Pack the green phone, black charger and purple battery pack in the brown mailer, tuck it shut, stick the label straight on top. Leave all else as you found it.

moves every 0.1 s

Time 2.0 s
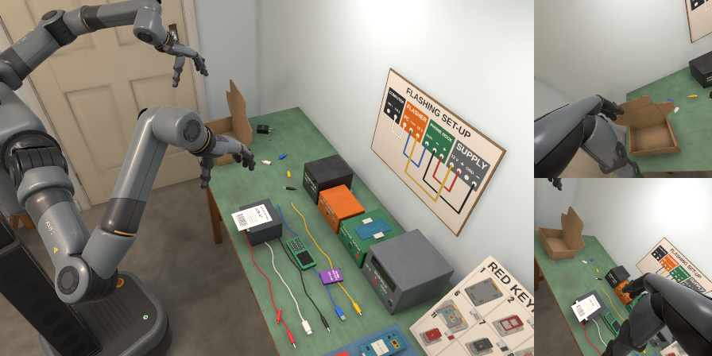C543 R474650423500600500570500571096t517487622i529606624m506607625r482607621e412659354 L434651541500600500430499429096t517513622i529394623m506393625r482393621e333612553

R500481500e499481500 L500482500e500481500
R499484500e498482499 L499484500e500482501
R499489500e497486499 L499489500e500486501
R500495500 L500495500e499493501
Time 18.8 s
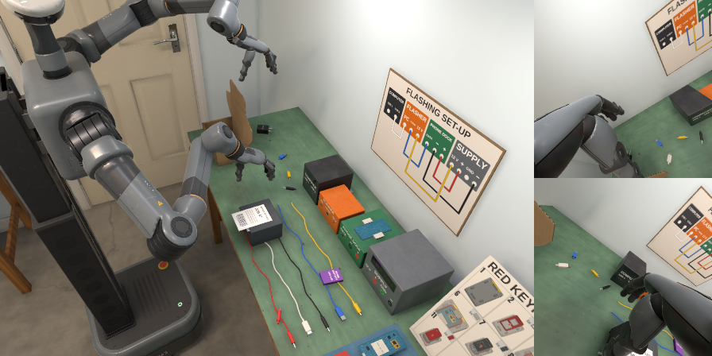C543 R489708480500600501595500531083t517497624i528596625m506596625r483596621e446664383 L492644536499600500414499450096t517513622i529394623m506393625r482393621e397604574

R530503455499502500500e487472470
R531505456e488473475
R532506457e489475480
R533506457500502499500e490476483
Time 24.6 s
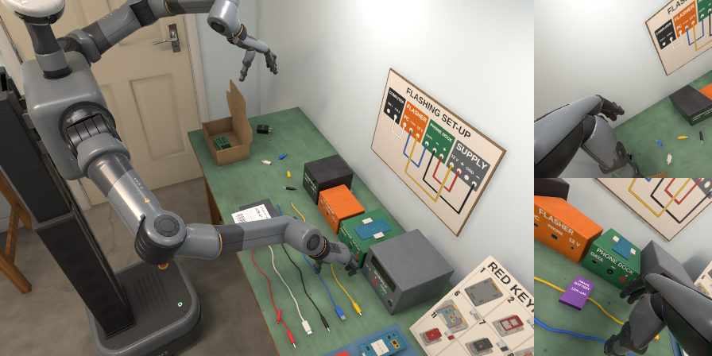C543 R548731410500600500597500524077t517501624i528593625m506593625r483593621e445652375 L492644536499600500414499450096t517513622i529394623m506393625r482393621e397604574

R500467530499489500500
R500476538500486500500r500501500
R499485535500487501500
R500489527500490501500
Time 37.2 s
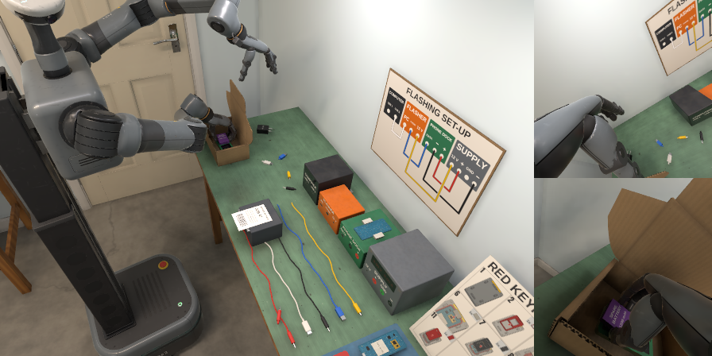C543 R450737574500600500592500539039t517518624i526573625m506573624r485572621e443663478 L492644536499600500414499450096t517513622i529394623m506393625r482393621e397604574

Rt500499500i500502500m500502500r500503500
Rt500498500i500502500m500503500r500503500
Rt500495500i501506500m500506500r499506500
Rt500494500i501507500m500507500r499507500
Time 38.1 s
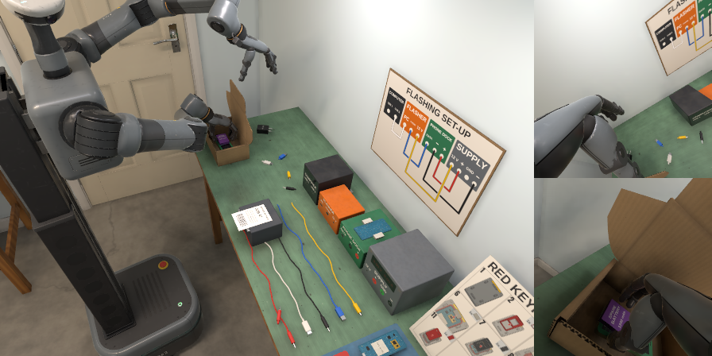C543 R450737574500600500592500539053t517512624i527581625m506581625r484581621e443663478 L492644536499600500414499450096t517513622i529394623m506393625r482393621e397604574

R499465500
R496454498e517483496
R495450495t500498500i500502500m500502500r500502500e518481495
R499452484500499500500t500497500i500503500m500504500r500504500e523484486
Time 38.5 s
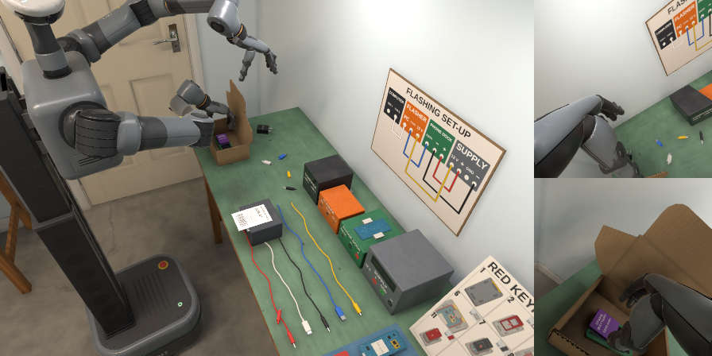C543 R449719573500600501592500539054t517512624i527582625m506582625r484582621e450656476 L492644536499600500414499450096t517513622i529394623m506393625r482393621e397604574

R505457472m500503500e528488475
R511463464i500502500r500502500e529490468
R515465461499499500500
R516466460
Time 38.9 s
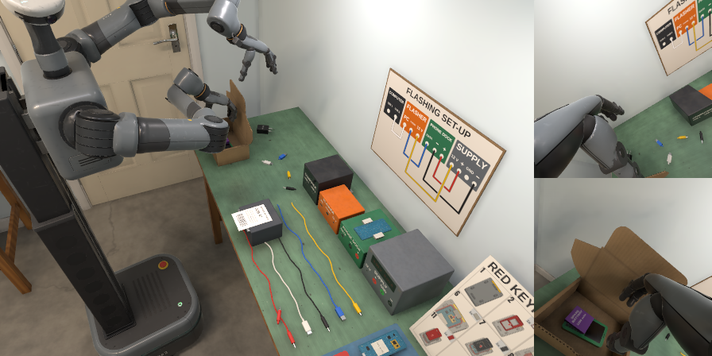C543 R453704562500600501592499540059t517509624i527584625m506585625r484585621e462652463 L492644536499600500414499450096t517513622i529394623m506393625r482393621e397604574

R516466460499499500500
R516467460499499501500e519487461
R516467459499498501500e516485461
R516466459e513485460
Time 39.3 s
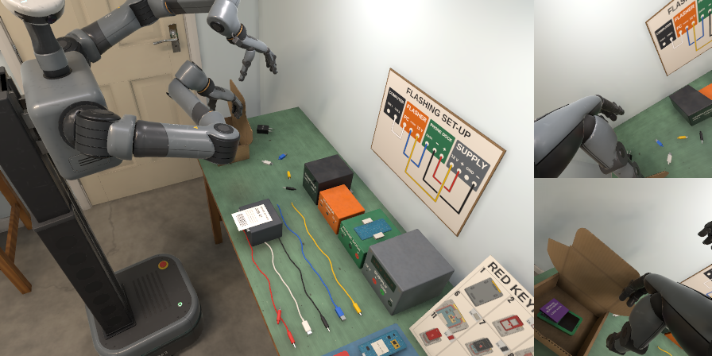C543 R461687542500600501591499542059t517509624i527585625m506585625r484585621e470647446 L492644536500600500414499450096t517513622i529394623m506393625r482393621e397604574

R516467460499499500500e510485461
R516466460499499500500
R516466459
R517469459499499500500
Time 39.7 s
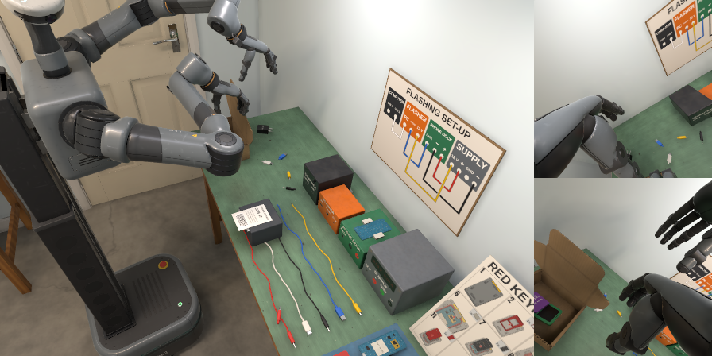C543 R467674527501600501590499543059t517509624i527585625m506585625r484585621e474641428 L492644536499600500414499450096t517513622i529394623m506393625r482393621e397604574

R520472458499498501500
R524477457e493483450
R528483456499499500500e488482447
R531490457499499500500e484483449
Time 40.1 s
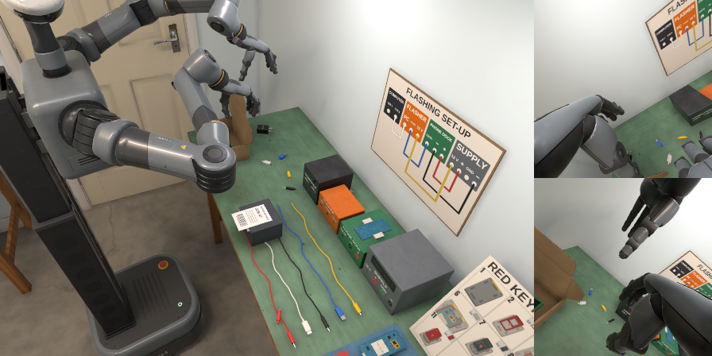C543 R476663509500600501589499545059t517509624i527585625m506585625r484585621e471634406 L492644536499600500414499450096t517513622i529394623m506393625r482393621e397604574

R533496458e479485449
R535500459500499500500e476482454
R537503459
R537505459500499500500
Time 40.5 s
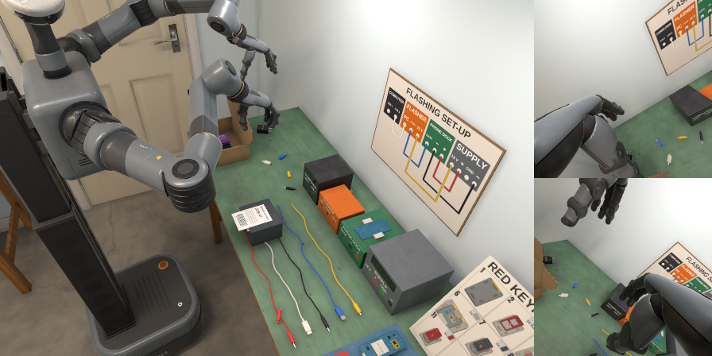C543 R493662489500600501588499547059t517509624i527585625m506585625r484585621e461626386 L492644536499600500414499450096t517513622i529394623m506393625r482393621e397604574

R536504460500499500500
R537504460500499500500
R536504460500499500500
R536504460500499499500
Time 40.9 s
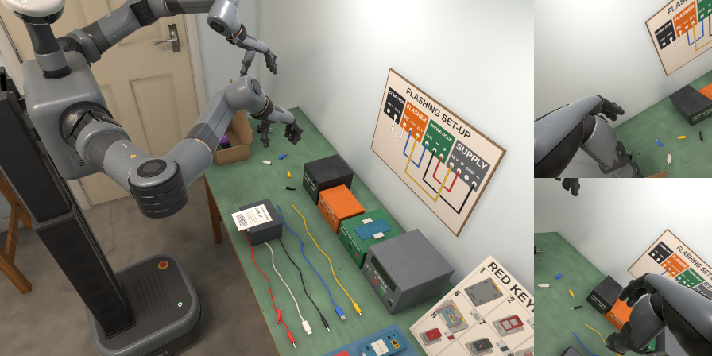C543 R509664471500600501587500549059t517509624i527585625m506585625r484585621e450616375 L492644536499600500414499450096t517513622i529394623m506393625r482393621e397604574

R535504461499499499500
R529503468500499500500
R522503476
R512502487
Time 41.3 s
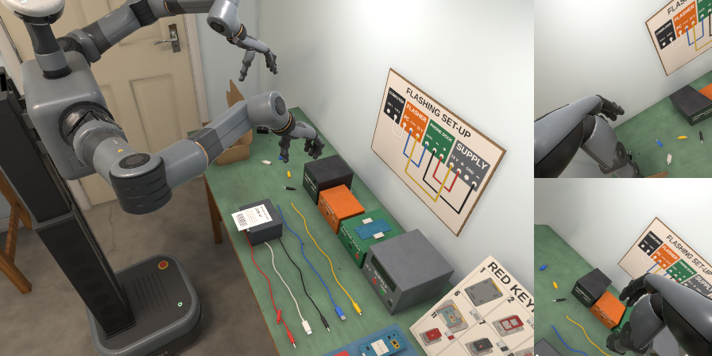C543 R521665458500600501587499550059t517509624i527585625m506585625r484585621e445611373 L492644536499600500414499450096t517513622i529394623m506393625r482393621e397604574

R503500496
hold
hold
hold
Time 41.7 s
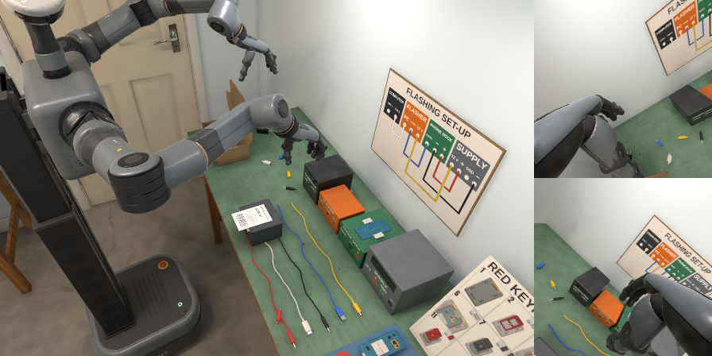C543 R523666456500600501587499550059t517509624i527585625m506585625r484585621e445611373 L492644536499600500414499450096t517513622i529394623m506393625r482393621e397604574

R500500500
B500500496
B500500486
B500500470
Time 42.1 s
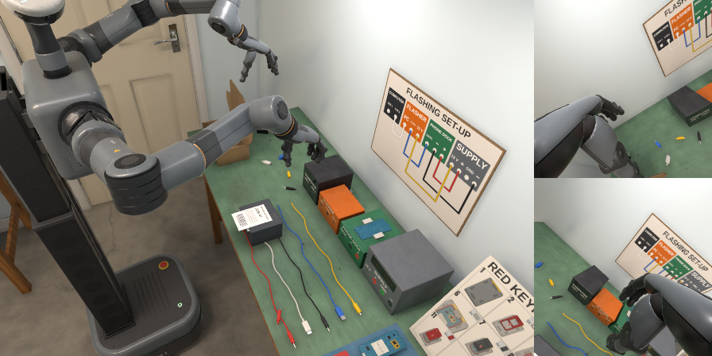C543 R523666453500600500588500548059t517509624i527585625m506585625r484585621e444611372 L494644533499600499412499452096t517513622i529394623m506393625r482393621e399604574

R500500497 L500500498 B500500454
R500500496500500500500 L501499496 B500500441
R500500496 B500500433
B500500429
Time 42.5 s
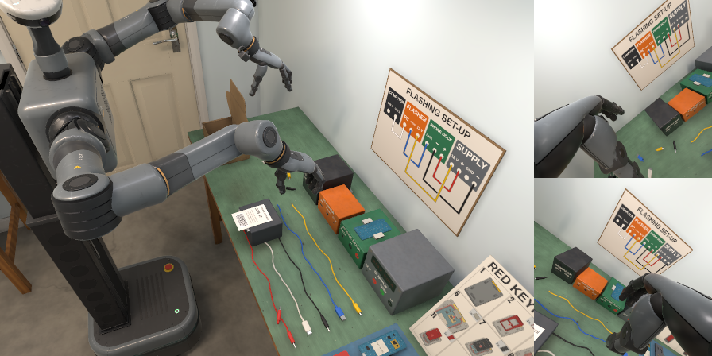C543 R519666426500600500594500534059t517509624i527585625m506585625r484585621e427610358 L503644510499600500406499466096t517513622i529394623m506393625r482393621e416604565

L499500500 B500500428
B500500430
B500500436
B500500446
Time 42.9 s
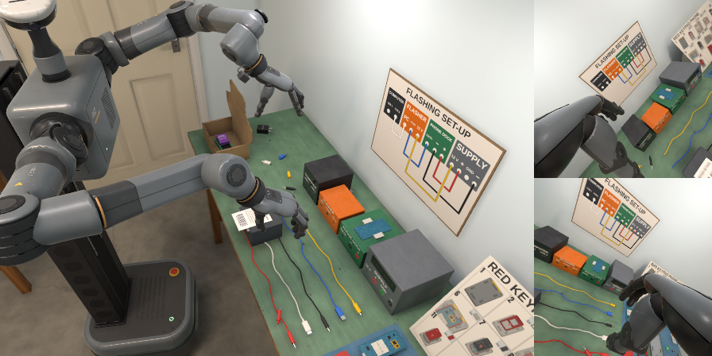C543 R505666390500600500599500511059t517509624i527585625m506585625r484585621e403610346 L509644476499600500401499488096t517513622i529394623m506393625r482393621e435604550

B501500458
R500500502 L500500502 B501500473
B500500488
R501500504 L501500504
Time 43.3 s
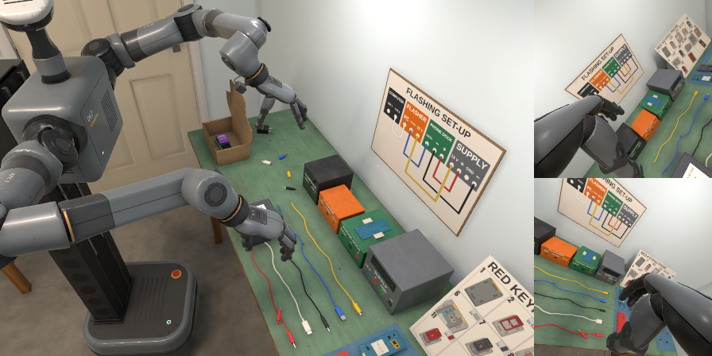C543 R500666379500600501600499504059t517509624i527585625m506585625r484585621e392610342 L509644464499600500400499495096t517513622i529394623m506393625r482393621e442604543

hold
hold
hold
hold
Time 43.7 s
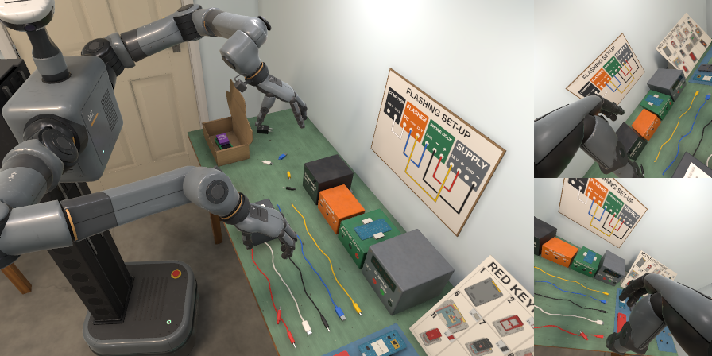C543 R500666381500600500600500505059t517509624i527585625m506585625r484585621e392611342 L509644466499600500400499495096t517513622i529394623m506393625r482393621e442604543

hold
hold
L499505516500495500500t500498501i500502501m500502500r500502500
L498511532500490500500t500493502i499507501m500508500r501508500
